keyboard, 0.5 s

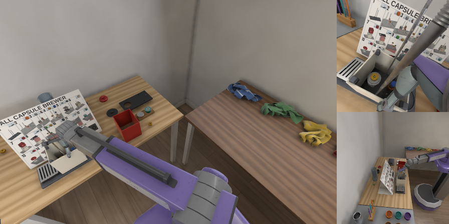R -539 759 421, -16 96 -24, -62 9 78, 93, tips 14 -22 117, 22 109 115, 5 107 121, -12 114 114, -28 114 89. Base. Camera 894, 0 75 66, 100 0 0

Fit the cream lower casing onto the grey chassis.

> f7 x1 thumb 1 -1 0 ring -1 2 -1
